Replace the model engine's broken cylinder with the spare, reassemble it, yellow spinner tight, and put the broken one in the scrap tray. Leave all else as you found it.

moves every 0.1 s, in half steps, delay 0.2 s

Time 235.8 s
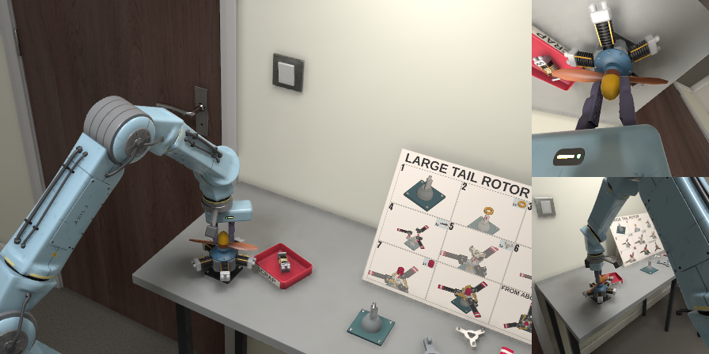C533 R478750569500600500400500496024e438648518

R503500506502608500500
R506500505500608502500
R506500503500608502500
R508500503502608502500
R508500501502610502500
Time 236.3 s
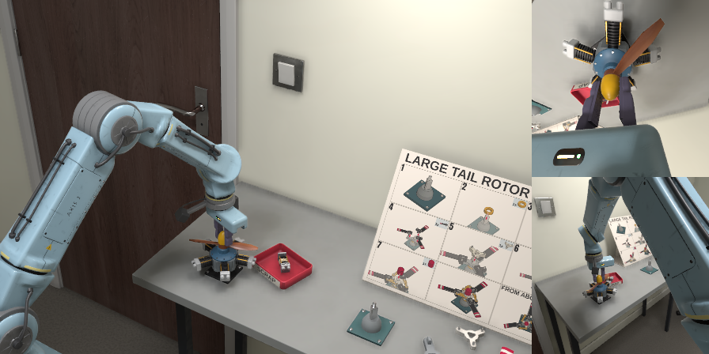C533 R479750571501600500437501577025e432650526

R508500499502608502500
R506500497502608502500
R507500495502606502500
R505500492502608502500
R503500492502608502500
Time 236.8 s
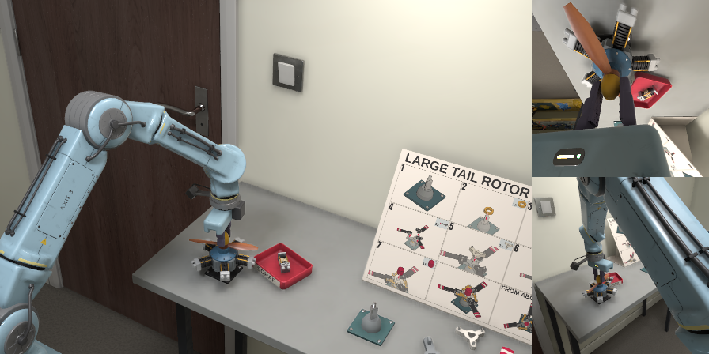C533 R482750571501600499533500594024e426653534

R501500490502608502500
R501500490502608500500
R499500490502608500500e478512524
R497500492502608502500
R495500491502608502500
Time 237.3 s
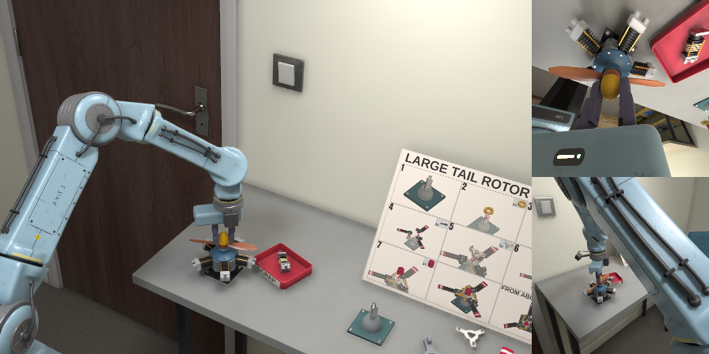C533 R484750569500600499599500511024e419656542

R493500491500608500500
R491500493500606502500
R490500495502608502500
R490500497502608500500
R490500497500602500500
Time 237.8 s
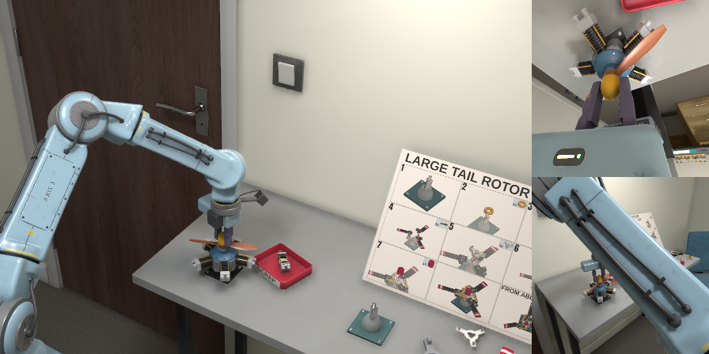C533 R483750566500600499561499421025e411662550

R492500499500586500500e466554541
R494500499500564500500e468566545
R498500500500536500500
hold
hold
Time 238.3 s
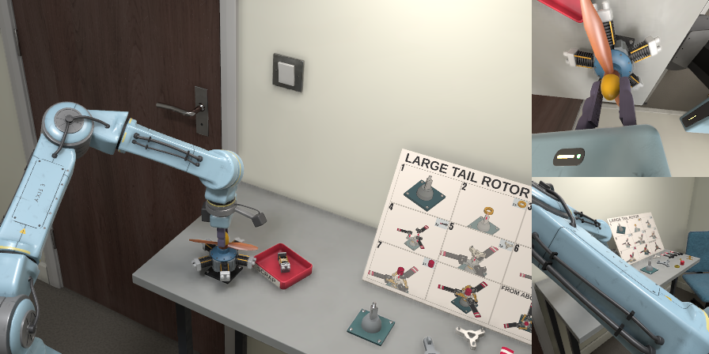C533 R480750566500600500480500402025e402675560

R500500498500500500511
hold
hold
hold
Re498506502
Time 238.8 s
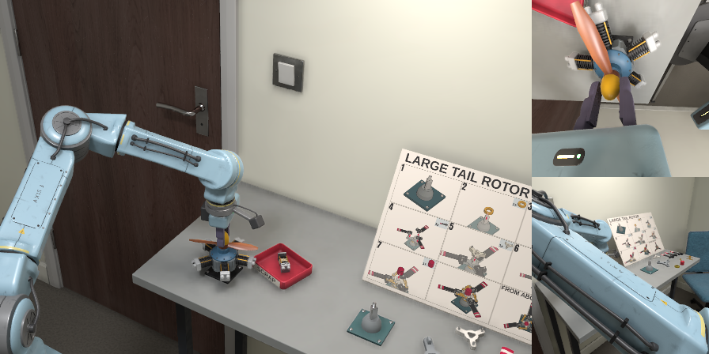C533 R480750566500600500475500403031e401676561

R498500496e495510506
R499502494500496500500e495512508
R503502494500474500500e502506502
R508500497500450500500
R512498499500426500500
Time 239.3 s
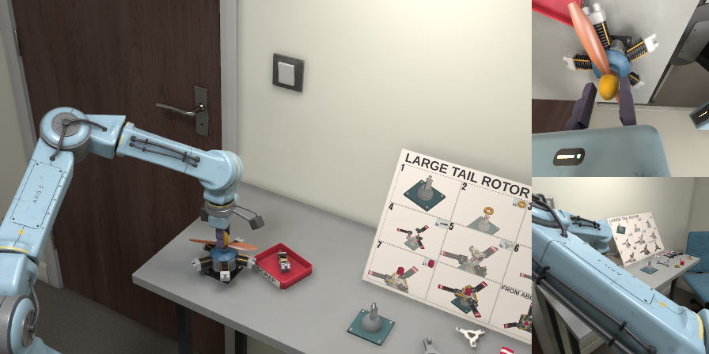C533 R480750565500600500476500403036e401678562

R514498501500406500500
R514500505500396500500e534450463
R513500507500394500500
R511498511502394498500
R509500513502394500500
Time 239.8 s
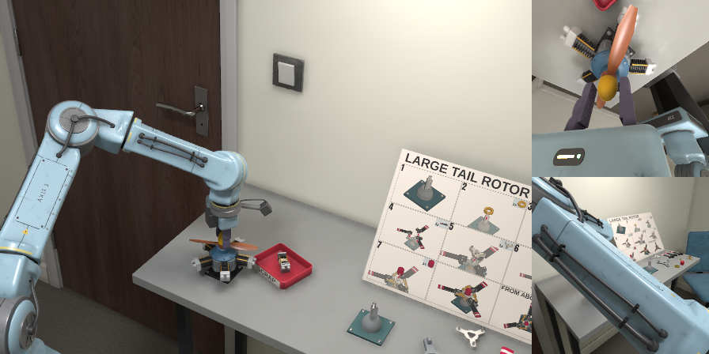C533 R483751565500600499547499412036e407670556

R507498515500392500500
R505500515500394498500
R499500514500394498500
R497498514500394500500
R495498516500394500500
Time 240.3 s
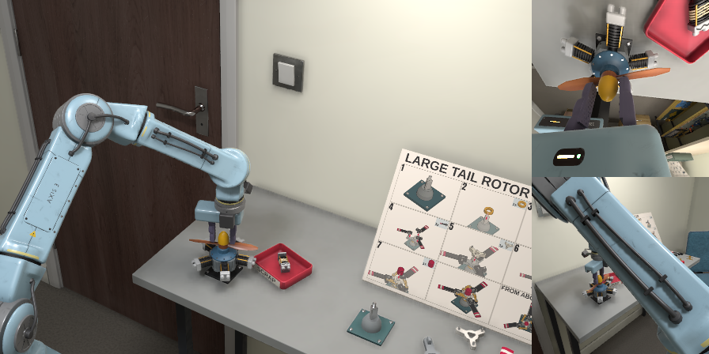C533 R485751568500600500599500484036e415661547

R493500513500394500500
R489500511498392500500
R487500509500394498500
R485500505500392498500
R486500501500394500500
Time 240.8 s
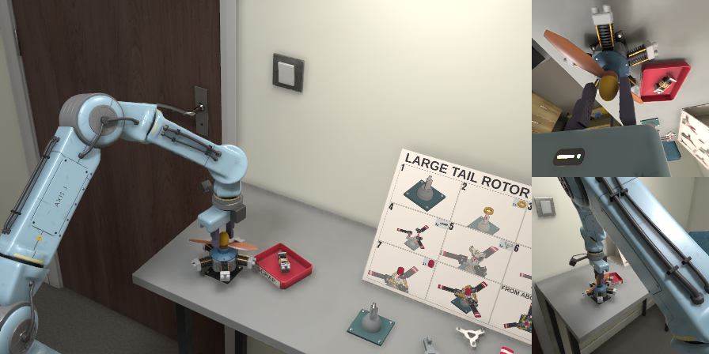C533 R483751572500600500558500581036e422656539

R486500501498394500500
R484500496498394500500
R485500493500394500500
R487500491500394500500
R491500489500394498500
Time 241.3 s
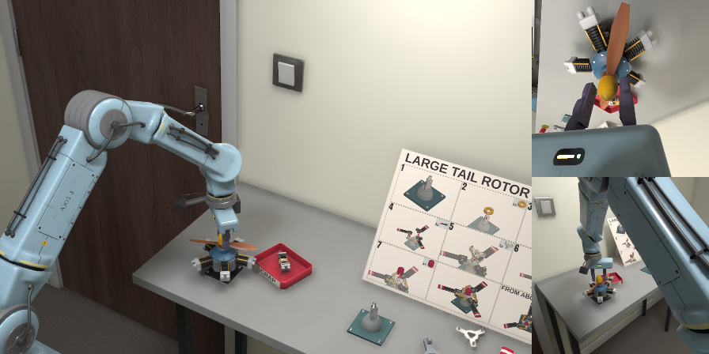C533 R479751572500600500461500592036e427651531

R493500487500394498500
R495500485500394500500
R497500486500394500500
R502500484500394500500
R505500484500394500500
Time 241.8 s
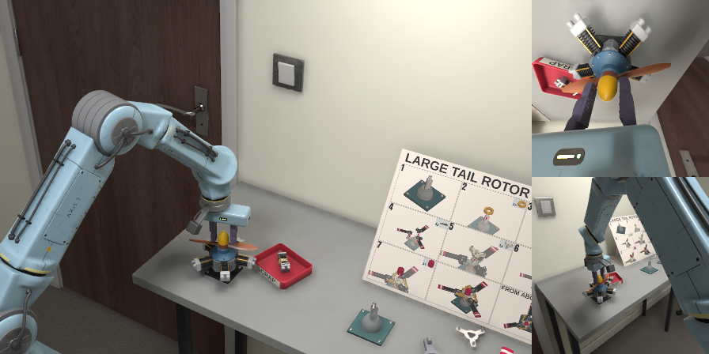C533 R477751569500600500401500516036e433648522

R507500487500392500500
R509502489500394500500
R511502489500394498500
R513500491500394498500
R515500495498394500500
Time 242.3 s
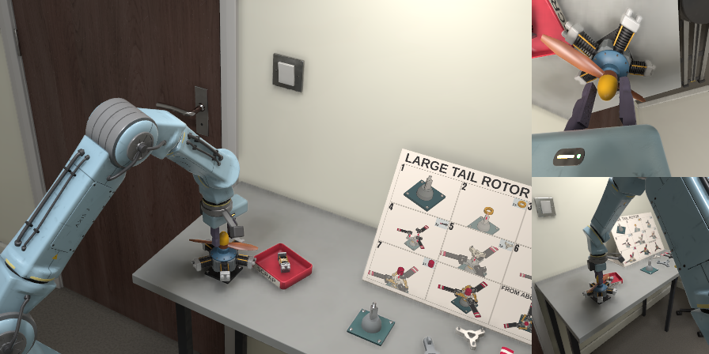C533 R478751565500600500435500424036e442648513

R516500500498396500500
R512500503500414500500
R508500505500434500500
R504502504500462500500
R502500502
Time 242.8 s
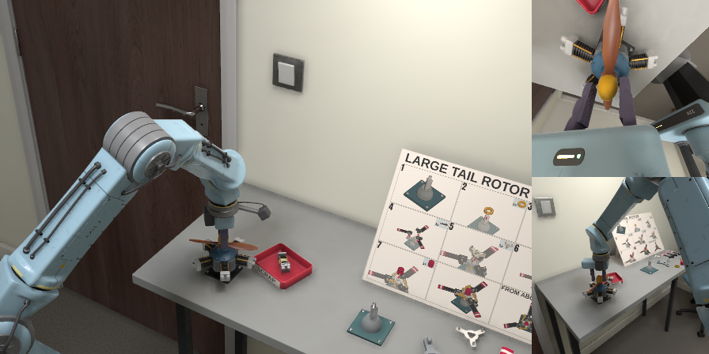C533 R482751564500600500518500402036e450651506

hold
hold
R500500504500500500465
hold
R498500504
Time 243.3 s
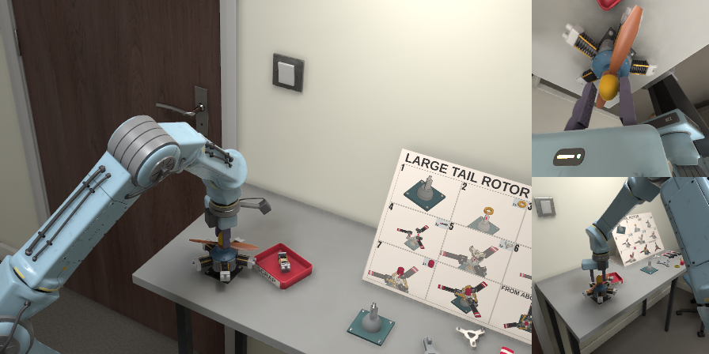C533 R482751565500600500540500409036e451652506

R498500502500504500500
R498500500500524500500
R494500499500548500500
R492500499500574502500
R490500501502592502500
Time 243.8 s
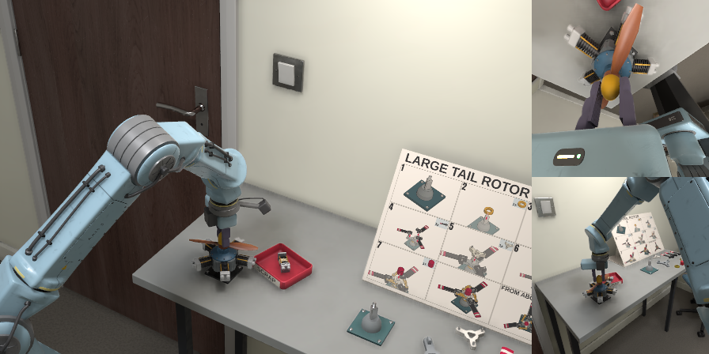C533 R482751566500600500538500407025e450652507

R490500501502600500500
R490500503502602500500
R491500505502600500500
R491500507502602500500
R493500507502600500500
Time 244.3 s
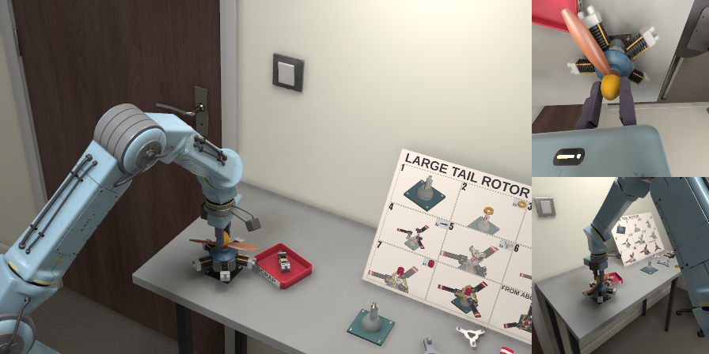C533 R479751566500600500453500412025e444649512

R495500510502602500500
R497500510502602500500
R499500510500600500500
R501500510500600500500e471502535
R501500510500602500500
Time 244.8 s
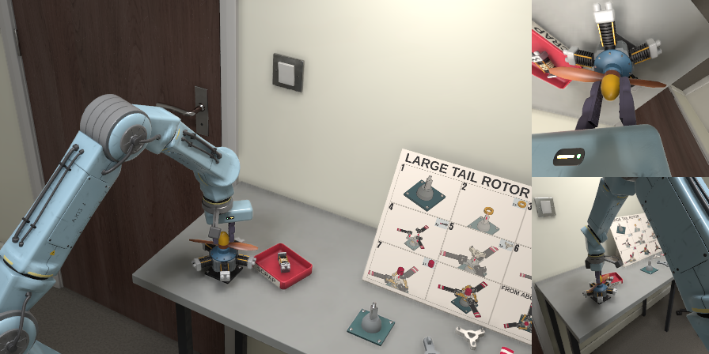C533 R478751568500600500402500479025e436648519

R503500508500600500500
R505500507502600500500
R505500507502600502500
R508500505500598502500
R506500503500582502500
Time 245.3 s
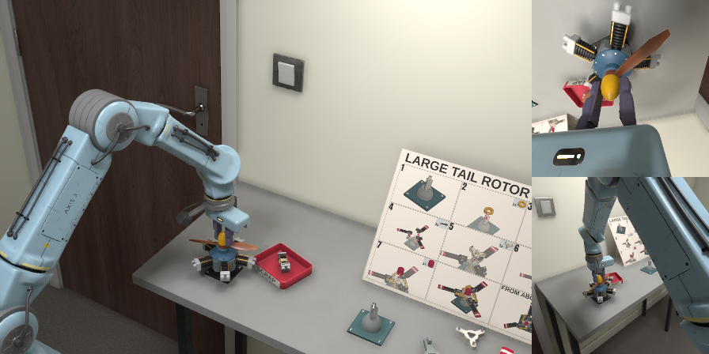C533 R479751571500600500434500575025e429650528

R504500502502560502500
R502500500502534502500
hold
hold
R500500500502522500500
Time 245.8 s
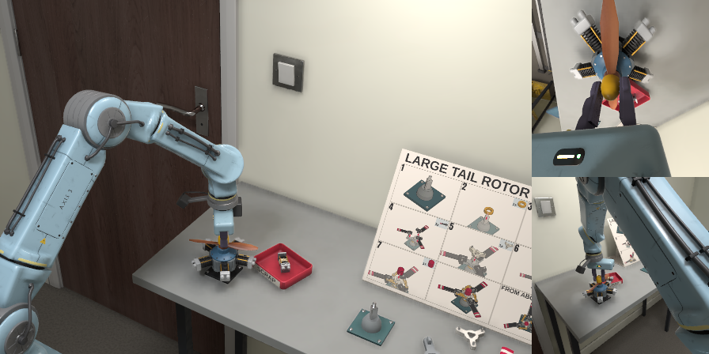C533 R481751572500600499493501600025e426652534

R502500500502548500500
R504500498502572502500
R506500497502590502500
R507500495502598500500
R505500494502600500500
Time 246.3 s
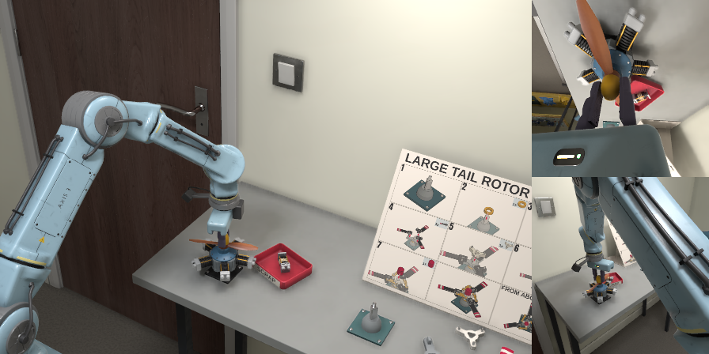C533 R482751571500600499527501596025e424653536

R505500492502602500500
R503500492502600500500
R501500492502600500500
R499500490502600500500
R497500492502602500500
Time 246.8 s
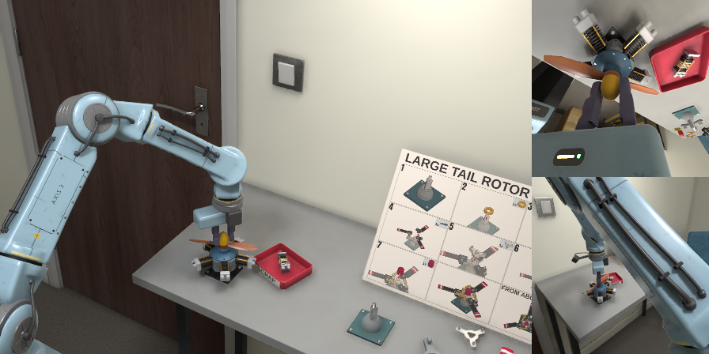C533 R484751570500600499590500543025e418658544

R495502489500602502500
R493502487500604502500e469534535
R491502489500604500500
R489502493500604500500
R488502495500604502500
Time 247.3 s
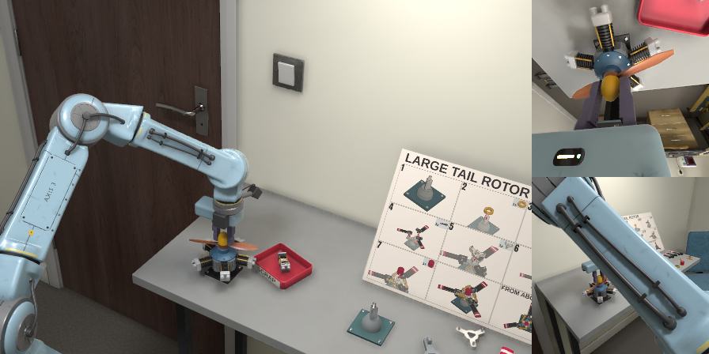C533 R484751567500600500589500453025e411664551

R486502497500604502500
R488502499500600502500
R490502501500584502500
R492504501500564500500e480542524
R494504501500536500500e486530517
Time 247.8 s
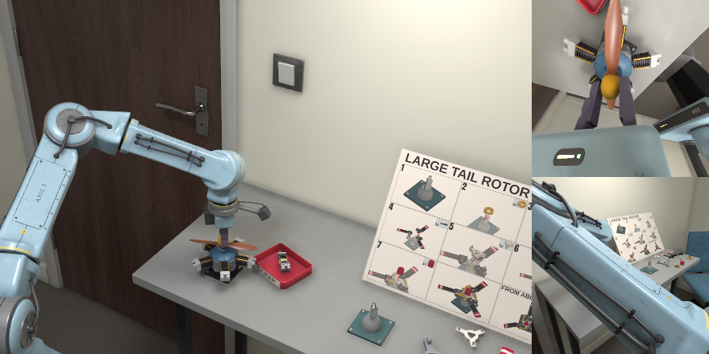C533 R481750565500600500505500400025e403675560

hold
hold
hold
R498504500500502502526
hold
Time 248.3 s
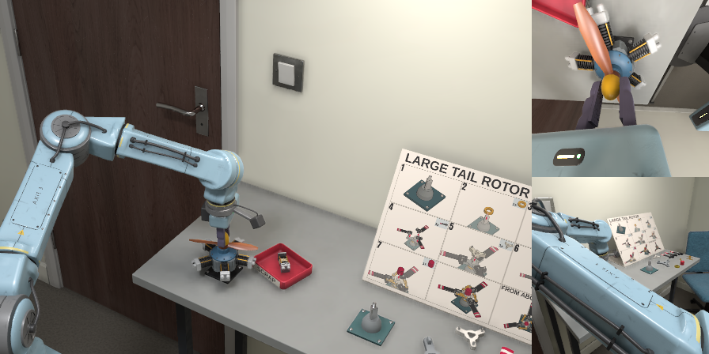C533 R480750566501600500476500403024e400680563

hold
hold
hold
hold
R500502500
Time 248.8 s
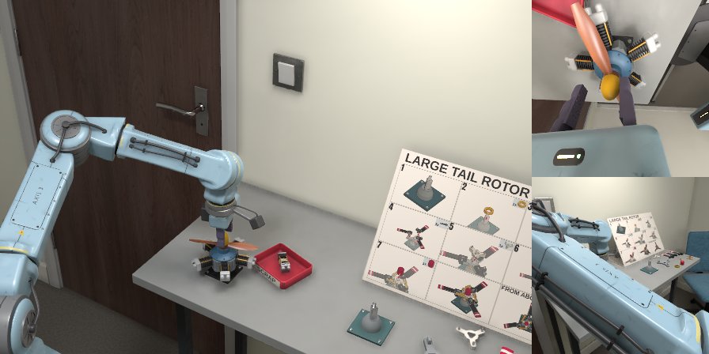C533 R480750566500600500475500403051e400680563

R498502496e497510506
R499494494e493514507
R498478496e494504501
R500456496502496500500
R498436498502488496500
R497432494507470491500
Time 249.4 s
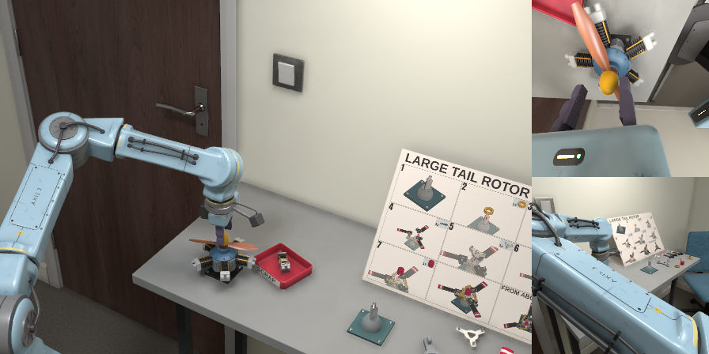C533 R480747565500600500476500403051e399682564

R493444491512444483500
R491460489512428475500
R489472491511424471500
R489476491509424469500
R489478487507426467500
